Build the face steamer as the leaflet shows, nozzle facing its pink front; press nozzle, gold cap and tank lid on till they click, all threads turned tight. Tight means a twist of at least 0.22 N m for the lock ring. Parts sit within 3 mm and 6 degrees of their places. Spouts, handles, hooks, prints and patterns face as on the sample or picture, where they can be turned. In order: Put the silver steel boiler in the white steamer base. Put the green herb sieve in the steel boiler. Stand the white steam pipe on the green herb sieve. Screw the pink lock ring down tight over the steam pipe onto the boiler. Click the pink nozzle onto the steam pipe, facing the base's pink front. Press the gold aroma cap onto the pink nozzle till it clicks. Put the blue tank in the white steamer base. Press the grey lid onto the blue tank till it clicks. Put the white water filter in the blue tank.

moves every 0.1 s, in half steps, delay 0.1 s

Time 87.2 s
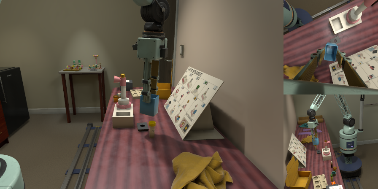C517 R505557443496600504540498592050e436395387

R417510558508464503500
R410512554507466504500
R408516550506470503500
R425520538506472503500
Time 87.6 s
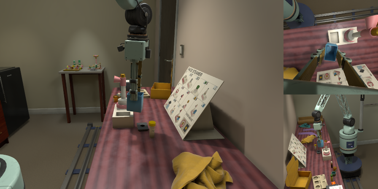C517 R490559454495600506518495598050e431394391

R445522527507474504500
R472520514507478504500
R487516504506486503500
R497512500503492503500
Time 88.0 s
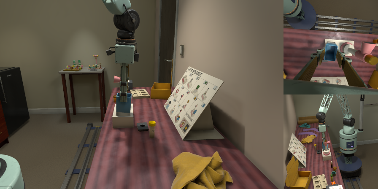C517 R478563460494599508499492600050e427394394

R499508501501494501500
hold
hold
hold
